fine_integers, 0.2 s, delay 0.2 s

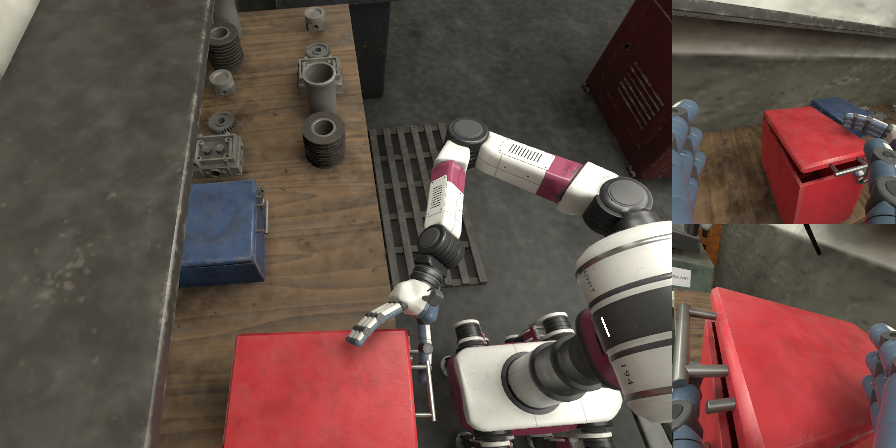R 558 14 1248, 54 83 -15, 80 -44 41, 126, tips 0 -76 145, 23 74 147, 0 74 147, -23 74 147. L 420 297 1415, 90 -43 -7, -43 -90 0, 126, tips 0 76 145, 23 -74 147, 0 -74 147, -23 -74 147. Camera 640 167 2014, 0 -50 -87, -100 7 -4
55775,1408,124750,-16176,-14015,-17635,12610,0,-7577,14488,2303,7375,14669,0,7394,14662,-2303,7356,14651,42017,29715,141541,20484,-4641,19069,12610,0,7575,14486,2303,-7410,14652,0,-7410,14652,-2303,-7410,14652

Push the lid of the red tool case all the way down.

55240,1535,121590,-15478,-14579,-18677,12610,0,-7528,14510,2303,7360,14675,0,7360,14675,-2303,7364,14645,41960,29762,141531,20475,-4628,19084,12610,0,7575,14485,2303,-7410,14652,0,-7410,14652,-2303,-7410,14652
